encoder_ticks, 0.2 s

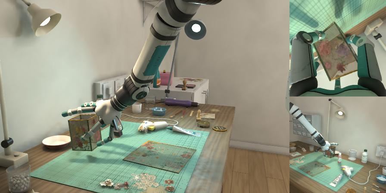R joints 38 73 66 86 30 -118, 753 -382 79, 73 6 -68, 68 6 74, 158, tips 0 -63 147, 46 -13 149, 64 89 136, -64 89 136, -46 -14 149. Torso joints 748. Camera 237 392 391, 35 -91 -20, -93 -36 1
2481,2877,2802,3032,2389,707,158,0,-63,147,46,-13,149,64,89,136,-64,89,136,-46,-14,149,748

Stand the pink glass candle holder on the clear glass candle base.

2497,2843,2861,3161,2437,575,158,0,-62,147,30,-10,146,64,89,135,-64,89,135,-30,-11,146,748
